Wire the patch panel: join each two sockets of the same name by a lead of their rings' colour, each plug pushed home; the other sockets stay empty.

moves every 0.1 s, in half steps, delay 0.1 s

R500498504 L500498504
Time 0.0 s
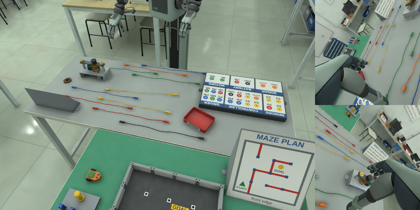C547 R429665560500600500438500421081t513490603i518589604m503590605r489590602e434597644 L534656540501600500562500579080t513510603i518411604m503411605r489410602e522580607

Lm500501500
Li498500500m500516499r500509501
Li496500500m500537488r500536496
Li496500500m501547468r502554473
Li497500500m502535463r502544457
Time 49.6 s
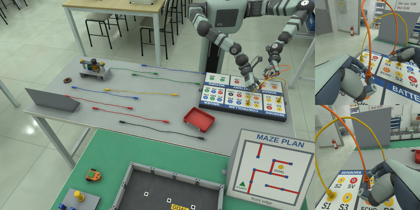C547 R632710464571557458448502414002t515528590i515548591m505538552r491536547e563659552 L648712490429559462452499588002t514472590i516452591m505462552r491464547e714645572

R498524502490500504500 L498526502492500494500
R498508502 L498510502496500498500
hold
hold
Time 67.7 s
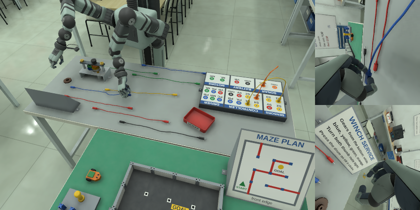C547 R339687513470594517451500413014t515521590i514558591m505537562r491534555e358619588 L446720474550584480536500593002t515472590i515452591m506463554r491465548e459620519

L464486455513514531500e576496459
R500498500 L464492455513514529500e572508459
R500498500 L462496456515514529500
L462498456515514529500
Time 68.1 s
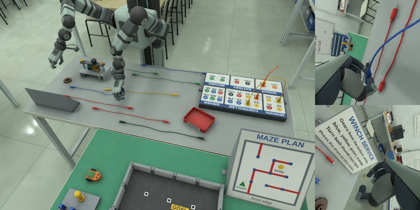C547 R339688513470594517451500413014t515521590i514558591m505537562r491534555e358619588 L437718465529595485545500589002t515472590i515452591m506463553r491464547e474618511

R498498502 L460498454515514529500t501493497r500500499
R498500502 L462500456515514527500
L470498463513512523500t500494497
L479498475511508518500
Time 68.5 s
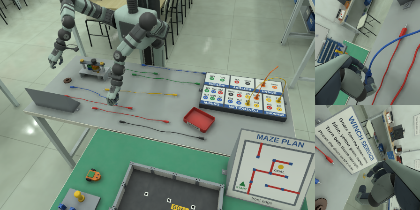C547 R339688512470594517451500413014t515521590i514558591m505537562r491534555e358619588 L428718456508600495554500584002t515472590i515452591m506462553r491464547e484623504

L490498488
L496498498502502504500
hold
hold
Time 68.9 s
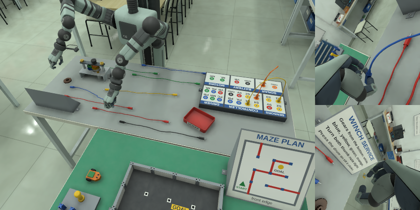C547 R339688512470594517451500413014t515521590i514558591m505537562r491534555e358619588 L425718452500600500557500582002t514472590i515452591m506462553r491464547e487626502

hold
hold
L500500504
hold
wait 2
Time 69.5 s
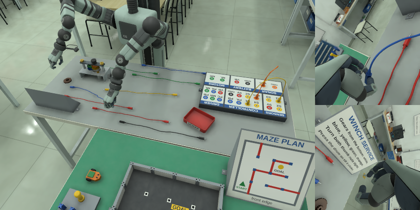C547 R339688512470594517451500413014t515521590i514558591m505537562r491534555e358619588 L425718452500600500557500582002t514472590i515452591m506462553r491464547e487626502

B499504500
B496514500
B492528501
B488542501
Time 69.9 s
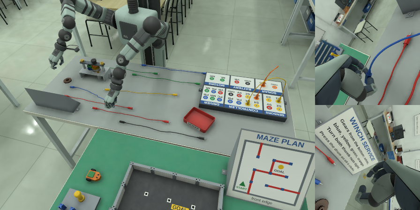C547 R341688512471594517451500413014t515521590i514558591m505537562r491534555e360619587 L427718452501600500557499582002t514472590i515452591m506462553r491464547e489626501

B485553502
B483558502
B483557502
L496498504 B485552501
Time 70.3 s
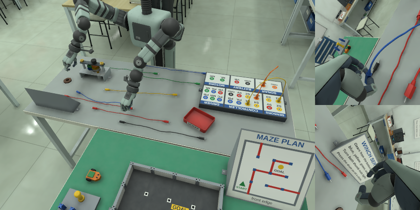C547 R369687503470594517451500413014t515521590i514558591m505537562r491534555e387619579 L455718444500600500557500582002t514472590i515452591m506462553r491464547e517626494

B488544501
B491531501
B495517501
hold
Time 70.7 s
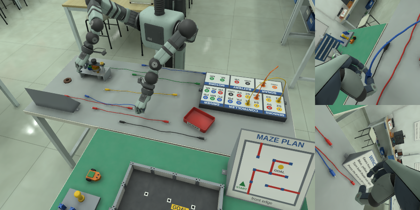C547 R383687499470594517452500413014t515521590i514558591m505537562r491534555e401619575 L470718440500600500556500583002t514472590i515452591m506462553r491464547e531626490

hold
hold
hold
hold
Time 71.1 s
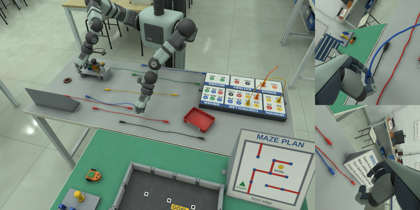C547 R381688500470594517451500413014t515521590i514558591m505537562r491534555e401619575 L468718440501600500556500583002t514472590i515452591m506462553r491464547e531626490

hold
hold
hold
R498500502
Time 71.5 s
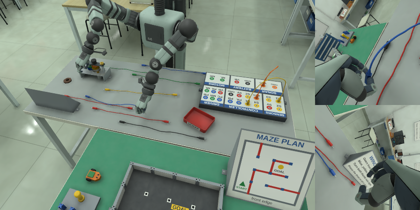C547 R382688499470594517452500413014t515521590i514558591m505537562r491534555e401619575 L469718440500600500556500583002t514472590i515452591m506462553r491464547e531626490

hold
Rt500501500i500499500
R493500486504500508500t500502500
R485508469509498516500t500506498i501495498m500500498r500500499
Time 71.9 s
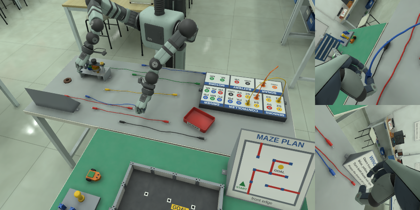C547 R382688499470594517452500413014t515521590i514558591m505537562r491534555e401619575 L469718440500600500556500583002t514472590i515452591m506462553r491464547e531626490

R485538465513498523500t499500500i500499500m500499500r500500501
R489570474515498531500t500504499i500496499m500500499r500500499
R493592482515496533500t500498501i500502501m500500501r500500501
R495598486515496533500i500501501
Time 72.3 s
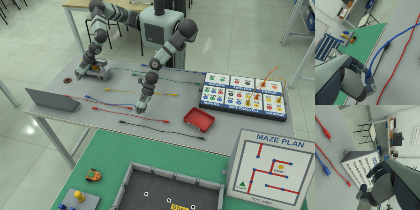C547 R378698493453584526453501412009t514524590i515555590m505536561r491534555e407624563 L469718440500600500556500583002t514472590i515452591m506462553r491464547e531626490

R498596490511498528500
R498588494509498520500
R498570498504498510500e511560466
R500552502e499544482
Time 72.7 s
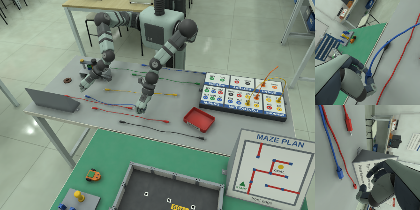C547 R377718490438572532454500411011t514522590i515556592m505537562r491534556e415640547 L469718440500600500556500583002t514472590i515452591m506462553r491464547e531626490

R500528504
hold
hold
R498518502
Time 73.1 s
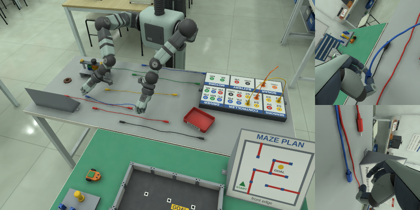C547 R377722490438572532455500411011t514522590i515556592m505537562r491534556e414642547 L469718440500600500556500583002t514472590i515452591m506462553r491464547e531626490

R496538500
R498548502500502500500
R498544502
R500534502
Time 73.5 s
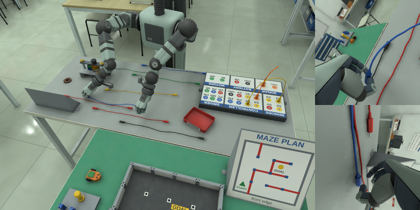C547 R376731490439572532454500411012t514522590i515556592m505537562r491534556e415649544 L469718440500600500556500583002t514472590i515452591m506462553r491464547e531626490

R500520502
R500510504
hold
hold
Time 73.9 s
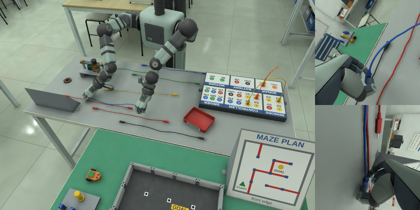C547 R376733490438572532454500411011t514523590i514557591m505537562r491534556e415651544 L469718440500600500556500583002t514472590i515452591m506462553r491464547e531626490

hold
R498504504t501501500i500499500
Rt501505500i501495500
R498502504500500500500
hold
Ri500495500
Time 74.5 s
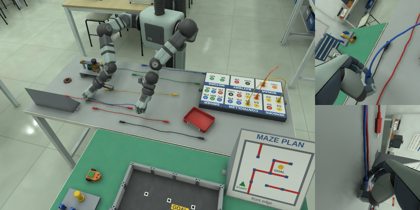C547 R376733490438572532454499411006t514526590i515553591m505537562r491534556e415651544 L469718440500600500556500583002t514472590i515452591m506462553r491464547e531626490

hold
Rt500501500i500498500
R500504504t501503498i501494497m500500499r500500499
Rt501510495i502488494m500500497r500500497
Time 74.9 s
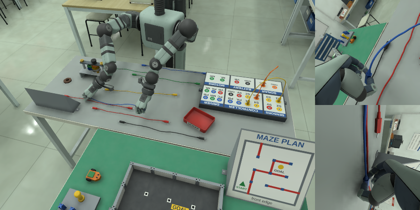C547 R376733490438572532454499411004t514527590i515551591m505537562r491534556e415651544 L469718440500600500556500583002t514472590i515452591m506462553r491464547e531626490

Rt502516491i503484490
R502502504m500500497
R502494504i503485491m500500497r500500498
R506484502t502514493r500500498
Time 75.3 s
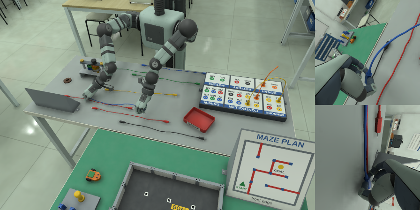C547 R376733490438572532454499411001t515530589i516549590m505537559r491534553e415651544 L469718440500600500556500583002t514472590i515452591m506462553r491464547e531626490

R510464500m500500497r500500498 L500496502
R514446497500500496500t502511495i502488494r500500498 L502492500
R524432493495506486500t501506498i501492497m500500498r500500498 L508478496504496504500
R530424491493510476500m500500498r500501498 L514460489510494506500
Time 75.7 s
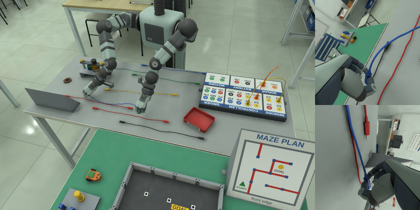C547 R378725489440573532453500411001t515529589i515549591m505537555r491534550e416646545 L469717440500600501556500583002t514472590i515452591m506462553r491464547e531625490

R534426489491514470500r500501498e491462520 L517448485512492508500t500494498i501507495
R534432489489516468500i501493496m500501498r500501498 L517444483512492509500
R534438489487516469500 L515446483512492509500
R534436489487516469500 L513448483512492508500
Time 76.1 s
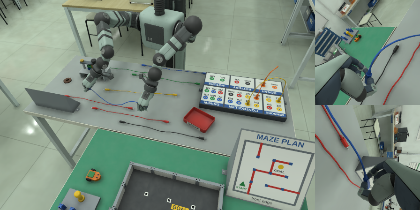C547 R386711486460586531445504417002t515529590i515549592m505537553r491535548e414637549 L472707436494599509551495586002t514472590i515452591m506462553r491464547e537623491

R534438491487516471500r500501499e505470514 L515452485512492508500
R532438491485516471500e509468514 L515450485510492510500
R534438489485516471500 L515452485510490510500
R534438491485516471500 L515452485510490508500
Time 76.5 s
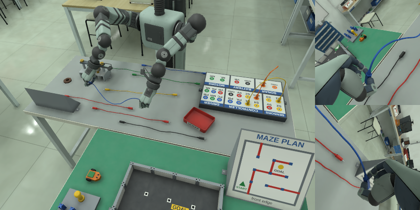C547 R393698483483596524437508423002t515529590i515549592m505538553r491536547e415629553 L475697433487598517547491588002t514472590i515452591m506462553r491464547e541621492

R534440491483516471500 L515452485510492508500
R534446489483516473500 L517452483510492510500
R541456486483518473500e506484508 L519460481510490510500
R549470484481518473500 L523472477510490510500
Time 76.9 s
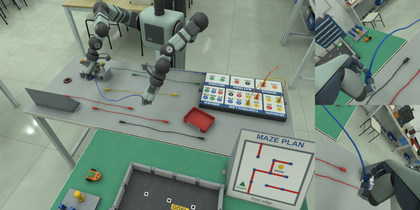C547 R403686479508599511430513430002t515529590i515549591m505538553r491536547e415624557 L479686428478594525541486590002t514472590i515452591m506462553r491464547e545620493

R557486482481518473500 L525486473510492508500
R561496479481518475500 L527496469508492508500
R563500477481518475500 L527500469508492508500
R563502479479518475500 L529500471508492508500
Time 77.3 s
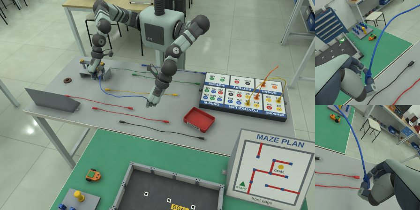C547 R414684474524597497424517437002t515529590i515549591m505538553r491536547e414624557 L483684422472592529537482591002t514472590i515452591m506462553r491464547e546623492

R563500479479520475500 L529498471508492508500
R561500481479520477500 L527498473506492508500
R551500484481516481500 L523498477504494506500
R538500488485510487500 L517498483504496506500
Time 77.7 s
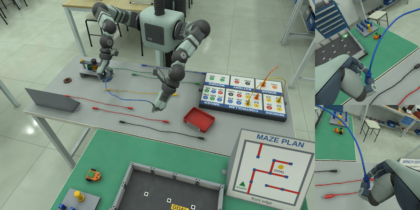C547 R428684468538590478419521445002t515529590i515549591m505538553r491536547e413626556 L489684416465588532532479592002t514472590i515452591m506462553r491464547e546627489

R518498495 L508498494
R506500502498502498500
hold
R498498504
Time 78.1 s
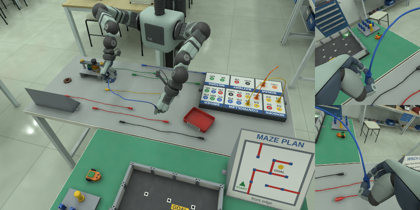C547 R432684466541587472418522447002t515529590i515549591m505538553r491536547e413627556 L490684414463587534532478592002t514472590i515452591m506462553r491464547e546629488

hold
hold
R498500504 L498498504
R496500504
L498496504i501506497
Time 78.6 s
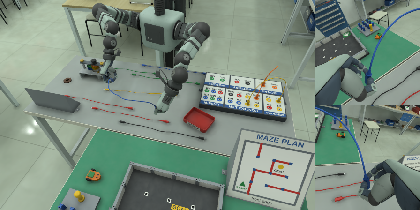C547 R431684466541587473418522447002t515529590i515549591m505538553r491536547e413627556 L490684414463587533532478592002t514472590i515452591m506462553r491464547e546629488

hold
hold
Lt501492497i502508496
B498501503
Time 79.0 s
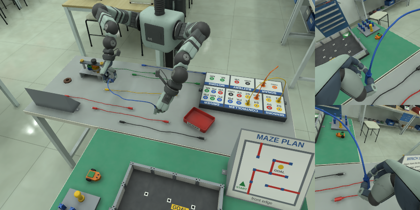C547 R431684467541587473418522447002t515529590i515549591m505538553r491536547e412627556 L490684414463587533532478592002t514472590i515452591m506462553r491464547e546629488

B493502513
B485505528
B478507544
B471510556
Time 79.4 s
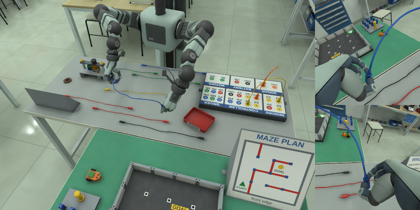C547 R440685465543587475421522443002t515529590i515549591m505538553r491536547e416627555 L502684416462587532527478594002t514472590i517452591m506462553r491464547e553629491

B465511565
B462511571
B461511575
B461511575
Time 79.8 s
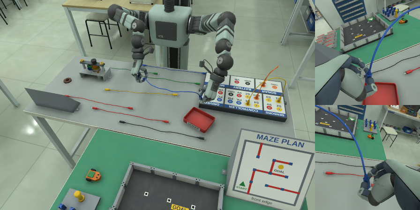C547 R479684466546587483434522428002t515529590i515549591m505538553r491536547e435627549 L549684430456587523508478597002t514472590i517452591m506462553r491464547e581629512

B462511571
B466510565
B471509555
B478508543
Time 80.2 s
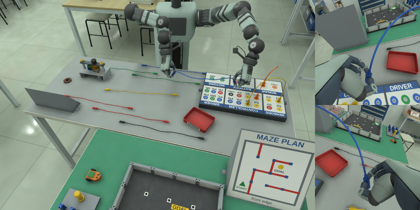C547 R520684477549587494451522416002t515529590i515549591m505538553r491536547e462627548 L596684456452587513487478597002t514472590i517452591m506462553r491464547e613629547

B485505529
Rt500507496i501494497 B493502514
hold
hold
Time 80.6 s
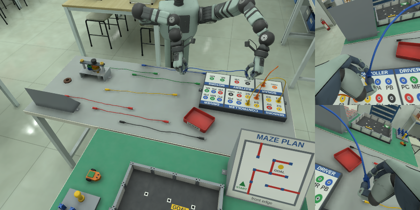C547 R529684480549587497455522413002t515529590i515549592m505538553r491536547e468627548 L607684464451587511482478596002t514472590i517452591m506462553r491464547e618629555

hold
hold
hold
hold
